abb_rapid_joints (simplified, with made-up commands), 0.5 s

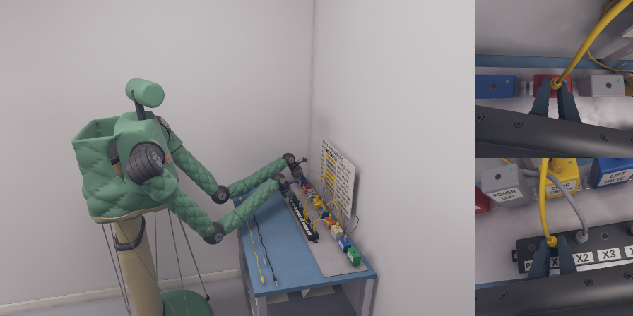R joints 25 -8 -28 84 -11 -78 27, 871 100 61, 57 3 -82, 4 -100 0, 14. L joints 33 -10 19 79 -3 -77 -28, 987 267 88, 56 -12 -82, -20 -98 0, 14. Torso joints 906. Base. Camera 362 -1459 1135, 9 90 -42, 99 -13 -7
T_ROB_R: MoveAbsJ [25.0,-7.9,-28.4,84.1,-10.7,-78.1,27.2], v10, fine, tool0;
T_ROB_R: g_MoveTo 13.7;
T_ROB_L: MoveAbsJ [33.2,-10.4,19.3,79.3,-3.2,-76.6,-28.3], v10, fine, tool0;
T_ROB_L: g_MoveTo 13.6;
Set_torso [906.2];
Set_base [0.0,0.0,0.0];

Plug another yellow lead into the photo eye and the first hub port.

T_ROB_R: MoveAbsJ [25.0,-7.9,-28.3,84.3,-10.6,-78.3,27.1], v10, fine, tool0;
T_ROB_R: g_MoveTo 28.7;
T_ROB_L: MoveAbsJ [33.1,-10.5,19.2,79.4,-3.1,-76.2,-28.4], v10, fine, tool0;
T_ROB_L: g_MoveTo 28.6;
